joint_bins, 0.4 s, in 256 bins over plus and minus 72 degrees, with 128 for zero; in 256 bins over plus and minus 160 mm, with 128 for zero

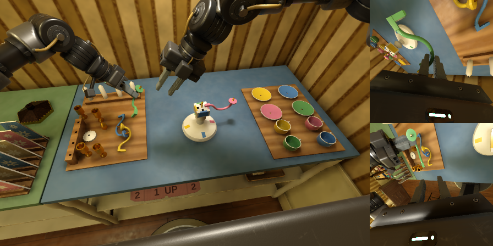R joints 112 25 -105 106 -43 20 8, 509 -16 1037, 0 55 -83, -10 -83 -55, 30. L joints 85 25 -80 74 -71 14 93, 620 104 927, 1 -53 -85, 74 57 -35, 12. Torso joints 693. Base. Camera 123 -12 1380, 59 -9 -80, -16 -99 0

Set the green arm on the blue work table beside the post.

119 120 127 123 133 120 120 70 124 129 135 134 129 126 147 0 128 128 128 128
